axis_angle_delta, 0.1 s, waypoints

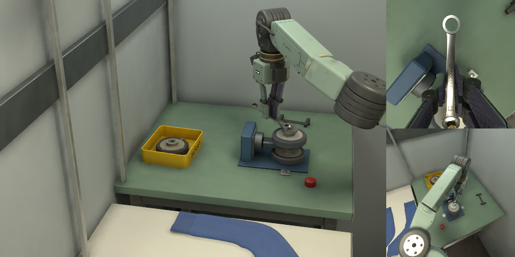R 737 -180 110, 0 1 -100, -81 -59 -1, 13. Camera 726 1209 766, 14 -88 -45, -99 -14 -3

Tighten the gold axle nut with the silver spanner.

position: -0.5 0.3 0.1; rotation: -0.23 0.15 0.96 0.9; gripper: 0.0
